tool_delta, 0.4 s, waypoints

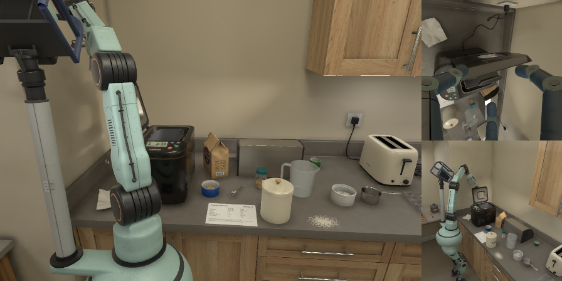R -419 118 1101, 10 86 50, 53 -47 70, 81, tips 0 -49 147, 42 24 147, -42 24 147. Base. Camera 699, 0 37 93, 100 1 0

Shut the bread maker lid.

R495495531500500500499t500501500i500500500m500500500 B500500500
